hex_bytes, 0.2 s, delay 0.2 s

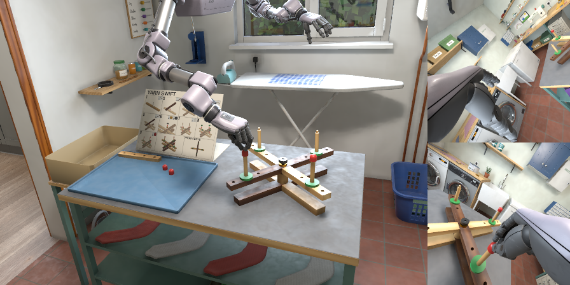R 65 483 1035, 26 97 0, 88 -24 -40, 2, tips 15 38 124, 21 56 125, 5 55 125, -11 40 66, -27 38 59. L 483 255 1720, 35 91 -24, -36 36 86, 96, tips 15 12 123, 26 -105 124, 5 -106 125, -16 -106 122, -40 -102 103. Base. Camera 691, -3 41 91, 100 7 0

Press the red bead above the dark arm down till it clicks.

7EB7D7839800800800F6E80F7F87FE80080080080080E7FE800800800800800800800800800800800800000800800800800800800800800800800800800800800800800800800
